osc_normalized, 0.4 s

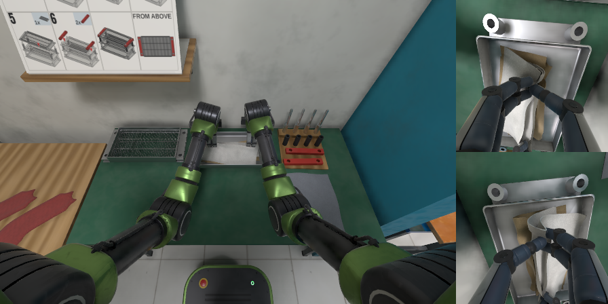R 671 -100 858, -6 0 -100, -100 1 6, 0, tips 0 13 137, 12 22 145, -12 17 144. L 657 67 860, -6 0 -100, 100 0 -6, 0, tips 0 5 142, 12 -7 144, -12 -6 145. Base. Head 0 55. Camera 107 0 1573, 57 0 -82, 0 -100 0

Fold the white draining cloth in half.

[0.102, 0.000, -0.088, 0.001, 0.025, -0.001, 1.00, 0.000, 0.000, 0.000, 0.000, 0.000, 0.000, 0.000, 0.000, 0.000, 0.097, -0.001, -0.089, 0.000, 0.028, -0.001, 1.00, 0.000, 0.000, 0.000, 0.000, 0.000, 0.000, 0.000, 0.000, 0.000, 0.000, 0.000, 0.000, 0.000, 0.000]
